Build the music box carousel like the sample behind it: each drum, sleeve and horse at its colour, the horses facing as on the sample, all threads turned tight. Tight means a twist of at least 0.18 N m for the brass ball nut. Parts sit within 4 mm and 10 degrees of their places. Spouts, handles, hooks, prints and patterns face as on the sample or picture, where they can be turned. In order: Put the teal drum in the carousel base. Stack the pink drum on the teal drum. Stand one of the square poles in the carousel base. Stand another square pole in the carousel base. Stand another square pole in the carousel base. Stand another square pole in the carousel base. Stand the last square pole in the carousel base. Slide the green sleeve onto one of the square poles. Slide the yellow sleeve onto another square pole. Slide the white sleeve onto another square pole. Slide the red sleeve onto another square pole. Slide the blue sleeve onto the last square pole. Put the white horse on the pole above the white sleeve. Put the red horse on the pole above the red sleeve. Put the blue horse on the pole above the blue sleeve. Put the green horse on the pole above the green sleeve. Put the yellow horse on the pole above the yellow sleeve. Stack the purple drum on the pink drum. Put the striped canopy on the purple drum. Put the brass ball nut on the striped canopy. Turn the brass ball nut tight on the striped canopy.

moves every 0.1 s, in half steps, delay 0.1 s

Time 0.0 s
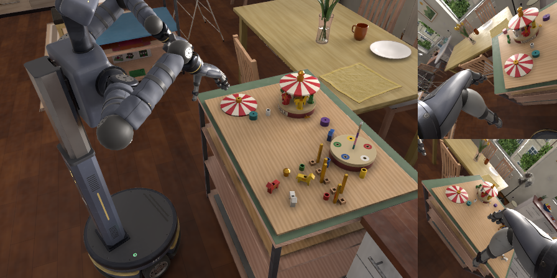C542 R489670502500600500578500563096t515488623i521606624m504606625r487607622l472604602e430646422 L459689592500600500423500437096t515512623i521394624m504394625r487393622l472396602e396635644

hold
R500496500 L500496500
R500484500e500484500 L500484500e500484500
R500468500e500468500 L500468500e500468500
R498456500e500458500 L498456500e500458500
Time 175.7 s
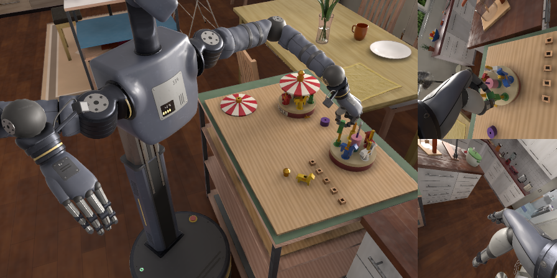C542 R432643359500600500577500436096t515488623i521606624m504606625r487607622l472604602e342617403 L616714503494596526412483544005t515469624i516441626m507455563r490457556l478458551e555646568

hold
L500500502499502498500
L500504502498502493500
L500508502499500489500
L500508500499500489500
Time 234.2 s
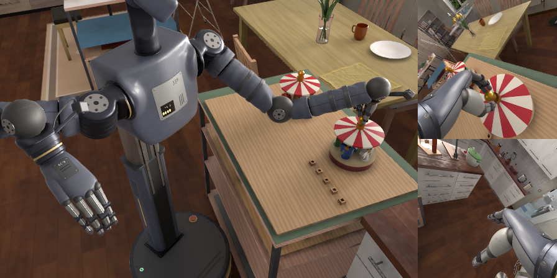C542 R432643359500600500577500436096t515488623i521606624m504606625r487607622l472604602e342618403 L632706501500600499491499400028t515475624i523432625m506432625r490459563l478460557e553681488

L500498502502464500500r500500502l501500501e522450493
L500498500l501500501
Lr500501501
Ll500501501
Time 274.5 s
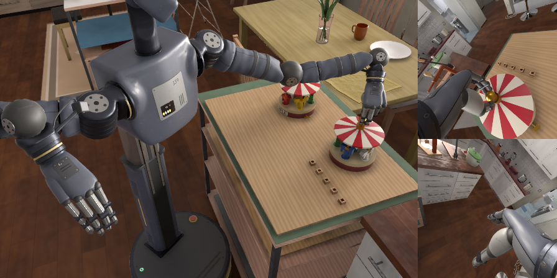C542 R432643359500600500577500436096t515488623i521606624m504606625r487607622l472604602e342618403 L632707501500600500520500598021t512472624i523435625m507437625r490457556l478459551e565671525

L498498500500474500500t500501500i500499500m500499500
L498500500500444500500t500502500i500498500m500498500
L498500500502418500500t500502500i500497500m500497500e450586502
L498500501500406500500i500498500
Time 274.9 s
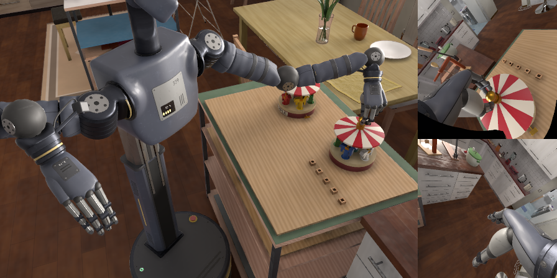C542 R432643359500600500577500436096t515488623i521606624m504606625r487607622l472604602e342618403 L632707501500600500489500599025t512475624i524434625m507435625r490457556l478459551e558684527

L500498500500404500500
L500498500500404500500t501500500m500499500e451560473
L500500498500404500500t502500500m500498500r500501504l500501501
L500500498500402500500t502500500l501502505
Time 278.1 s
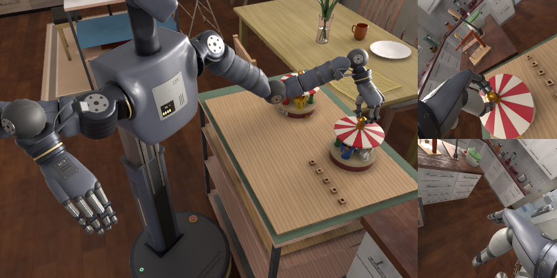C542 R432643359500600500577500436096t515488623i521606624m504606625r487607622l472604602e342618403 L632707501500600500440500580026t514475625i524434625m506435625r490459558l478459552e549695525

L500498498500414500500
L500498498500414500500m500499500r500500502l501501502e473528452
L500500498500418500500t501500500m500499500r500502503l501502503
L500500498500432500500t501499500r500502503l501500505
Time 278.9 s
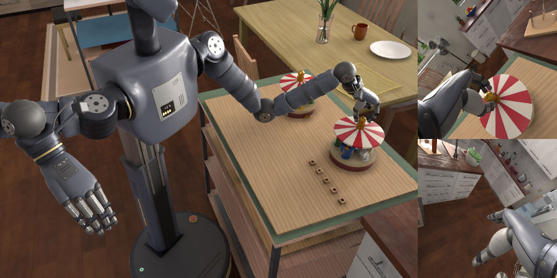C542 R432643359500600500577500436096t515488623i521606624m504606625r487607622l472604602e342618403 L632707500500600500400500499028t515475625i524432625m506432625r490461563l479461558e542702512

L500500502500500500500r500500502l500500501
Lt500494499i500503500m500504500r500499502
L500500500500502500500i500510500m500505500
L500500500500504500500t500499500i500507500m500505500
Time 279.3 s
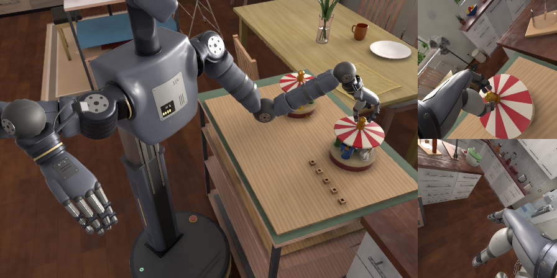C542 R432643359500600500577500436096t515488623i521606624m504606625r487607622l472604602e342618403 L632707501500600500400500498026t515474625i524432625m506433625r490461565l479461559e542702512

L502500500500506500500i500505500m500500499
L500500500500506500500t501487496i499504498m500506497r500500499l500500499
L500500500500506500500t502474492i498509497m500511496r500500497l501500497
L500500500500508500500t502474491i498509496m499511496
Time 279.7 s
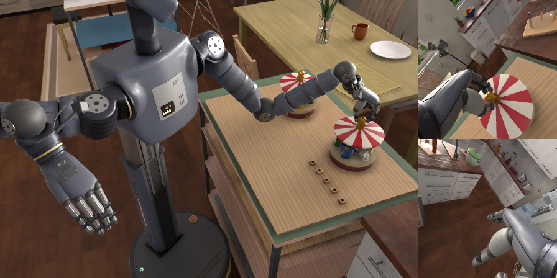C542 R432643359500600500577500436096t515488623i521606624m504606625r487607622l472604602e342618403 L632707500500600500400500502021t515472624i524438625m506436625r490460565l478461559e542702513

L500498500500516500500i498510497m499511496r500500497l501499497
L501500502500526500500r500500497
L501500502500536500500t501476492l500500498
L501500502500544500500t500473490i498511496m500512495r500500497l500500498
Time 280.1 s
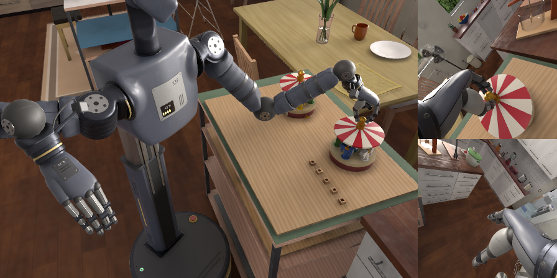C542 R432643359500600500577500436096t515488623i521606624m504606625r487607622l472604602e342618403 L632707500500600500401500514019t517471624i524438625m505437625r491460561l479460556e543701515

L501500502500550500500t499470488i498514495m500513494l500500498
L501500502500552500500t498467486i498515494m500514494r499499497l500499498
L503500503500552500500l500499498
L503498503500552500500
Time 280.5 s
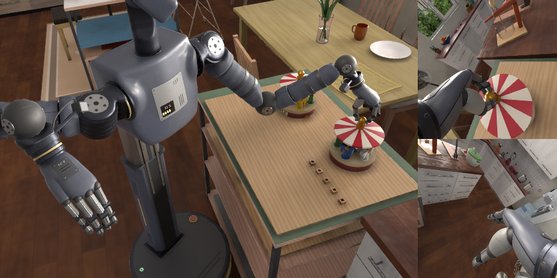C542 R432643359500600500577500436096t515488623i521606624m504606625r487607622l472604602e342618403 L632707501500600501415500552018t520471624i524438625m505438625r490460558l479460553e546698522

L504500501498550500500t495467486r500499499l500499499
L504500501498546500500
L502498500500540500500
L504498501500534500500t492468486m501512494r500498499
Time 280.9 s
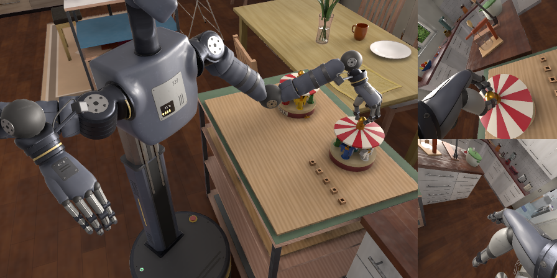C542 R432643359500600500577500436096t515488623i521606624m504606625r487607622l472604602e342618403 L632707501500600500438500578017t522470624i524438625m505439625r490459557l478458551e550693526

L504498501500520500500
Lt490468486i497516494
L502498500500502500500
Lt488468486m500512495
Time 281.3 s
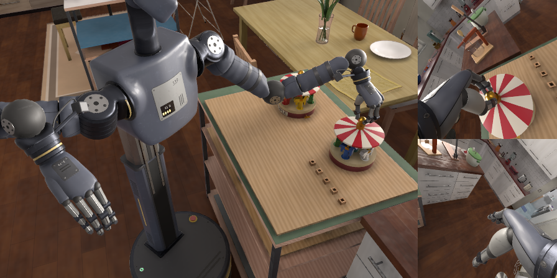C542 R432643359500600500577500436096t515488623i521606624m504606625r487607622l472604602e342618403 L632707501500600500447500585017t522470624i524437625m506438625r490457556l478458551e552692527

Lt496476491i498512496m500509496
Lt496491498i499504499m500503499
Lt500501500i500499500m500499500
Lt499502500i500498500m500498500
Lt499503500i500497500m500497500
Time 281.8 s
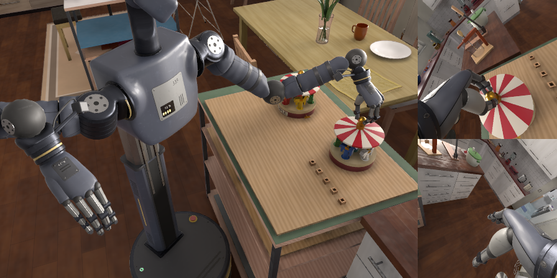C542 R432643359500600500577500436096t515488623i521606624m504606625r487607622l472604602e342618403 L632707501500600500448500585022t523473624i524435625m506437625r490457556l478458551e552691527

Lt499503500i500496500m500496500
Li500497500
Lt499502500i500499500r500500501l500500501
Lt496500500m500499500r500502504
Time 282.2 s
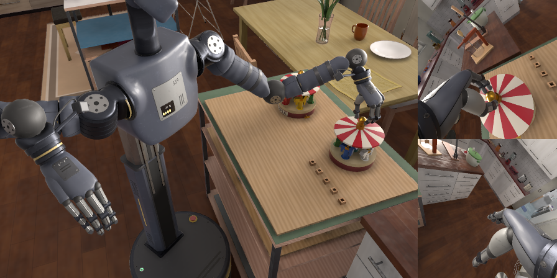C542 R432643359500600500577500436096t515488623i521606624m504606625r487607622l472604602e342618403 L633707501500600500448500585028t522476624i524432625m506433625r490457556l478458552e552691527

Lt495500500m500499500r500501503l501502505
Lt495499500i500499500r500502506l500501503
hold
Lt498500500r500500504l500500502
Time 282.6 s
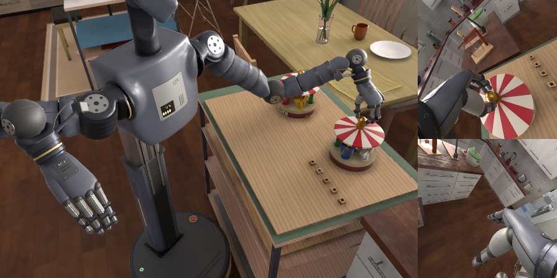C542 R432643359500600500577500436096t515488623i521606624m504606625r487607622l472604602e342618403 L632707501500600500448500585029t517475624i524432625m506432625r490459562l478460555e552691527

Lt499500500r500500502
Lt499504500i500496500m500495500r500500502
Lt499509500i500491500m500490500r500500502l500500502
hold
hold
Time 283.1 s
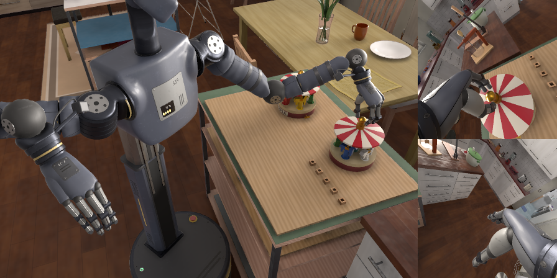C542 R432643359500600500577500436096t515488623i521606624m504606625r487607622l472604602e342618403 L632707501500600500448500585037t515479625i524427625m506427625r490460565l478460557e552691527

Ll501501501
Ll501501501
L500498500
hold
L500494500
L500482500
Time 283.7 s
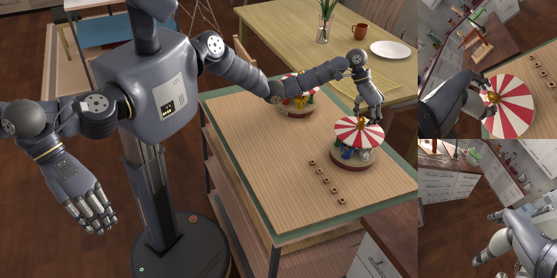C542 R432643359500600500577500436096t515488623i521606624m504606625r487607622l472604602e342618403 L632707501500600500448500585047t515484624i524422625m506422625r490459566l479461559e552691527

L496468499
L471452491e500502492
L445444482e489514487
L425448477e481522503
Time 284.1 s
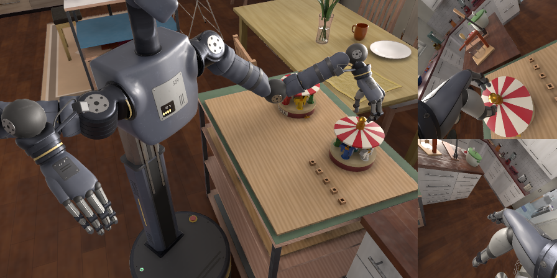C542 R432643359500600500577500436096t515488623i521606624m504606625r487607622l472604602e342618403 L628698500500600500448500585047t515484624i524422625m506422625r490459566l479461559e552692526

L416454475e475520533
L412462474e476516556
L412468474e478508563
L419480476e479502559
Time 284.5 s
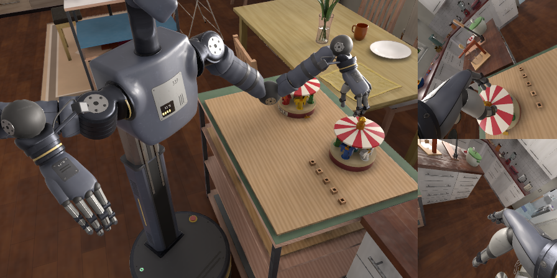C542 R432643359500600500577500436096t515488623i521606624m504606625r487607622l472604602e342618403 L613689495501600501448500585047t515484624i524422625m506422625r490459566l479461559e548695532

L432488477e481498553
L452500484e484498539
L473508491e487502526
L489508495e493502513
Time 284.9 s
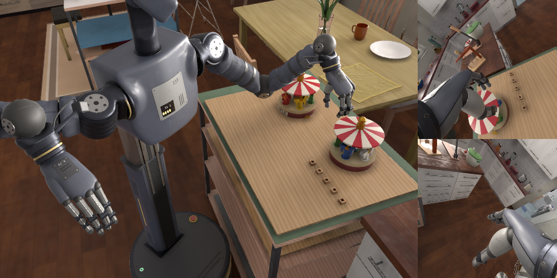C542 R432643359500600500577500436096t515488623i521606624m504606625r487607622l472604602e342618403 L598686490501600501448500585047t515484624i524422625m506422625r490459566l479461559e544695543

hold
hold
hold
hold
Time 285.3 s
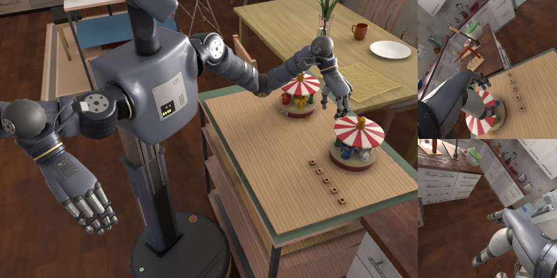C542 R432643359500600500577500436096t515488623i521606624m504606625r487607622l472604602e342618403 L597688490500600500448500585047t515484624i524422625m506422625r490459566l479461559e543695545

hold
hold
hold
hold
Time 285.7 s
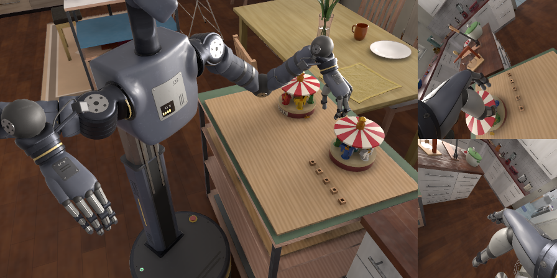C542 R432643359500600500577500436096t515488623i521606624m504606625r487607622l472604602e342618403 L597687490500600500448500585047t515484624i524422625m506422625r490459566l479461559e543695545

hold
hold
hold
hold
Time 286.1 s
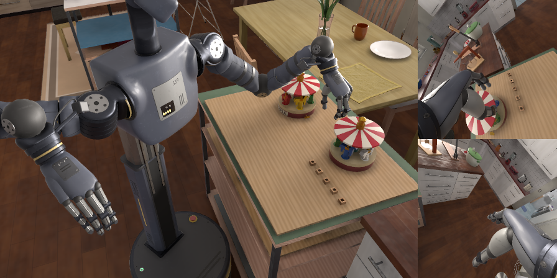C542 R432643359500600500577500436096t515488623i521606624m504606625r487607622l472604602e342618403 L597688490500600500448500585047t515484624i524422625m506422625r490459566l479461559e543695545

done
